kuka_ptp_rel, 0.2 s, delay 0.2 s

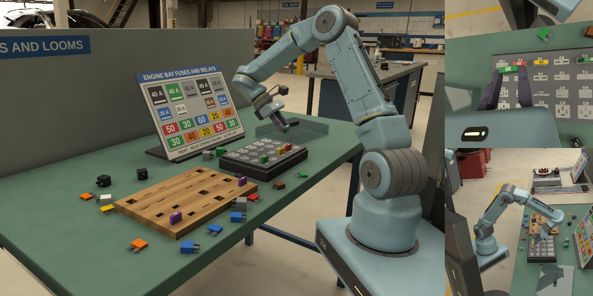R joints 83 35 29 97 -64 119 -44, 196 -377 121, -52 46 -72, 67 74 0, 28. Torso joints 481. Base. Camera 576 676 429, -16 -93 -33, -99 17 0

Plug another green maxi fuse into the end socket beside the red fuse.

PTP_REL {A1 0.25, A2 2.59, A3 -0.73, A4 0.29, A5 1.09, A6 -2.47, A7 2.60}
GRIP(19.2)
